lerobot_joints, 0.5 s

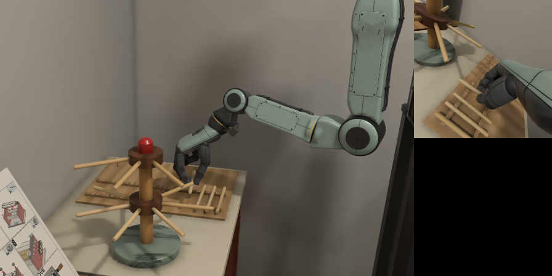R joints 18 -10 110 19 -69 -27, 490 -48 82, -2 6 -100, 99 14 -1, 4, tips 20 45 148, 30 68 150, 8 68 150, -13 52 67. Torso joints 783. Camera 246 1213 712, 15 -92 -36, -98 -17 3
{"j1.pos": 18.4, "j2.pos": -9.7, "j3.pos": 109.6, "j4.pos": 19.4, "j5.pos": -68.7, "j6.pos": -27.3, "grip.pos": 4, "thumb_x.pos": 19.7, "thumb_y.pos": 44.6, "thumb_z.pos": 148.3, "index_x.pos": 30.3, "index_y.pos": 68.2, "index_z.pos": 150.0, "middle_x.pos": 8.0, "middle_y.pos": 68.0, "middle_z.pos": 149.6, "ring_x.pos": -13.4, "ring_y.pos": 52.2, "ring_z.pos": 67.0, "t1.pos": 782.7}

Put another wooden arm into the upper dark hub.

{"j1.pos": 26.0, "j2.pos": -11.1, "j3.pos": 114.3, "j4.pos": 41.1, "j5.pos": -79.3, "j6.pos": -47.4, "grip.pos": 0, "thumb_x.pos": 21.7, "thumb_y.pos": 63.3, "thumb_z.pos": 142.3, "index_x.pos": 28.7, "index_y.pos": 59.0, "index_z.pos": 146.0, "middle_x.pos": 7.4, "middle_y.pos": 59.1, "middle_z.pos": 145.6, "ring_x.pos": -13.3, "ring_y.pos": 52.2, "ring_z.pos": 66.9, "t1.pos": 782.7}
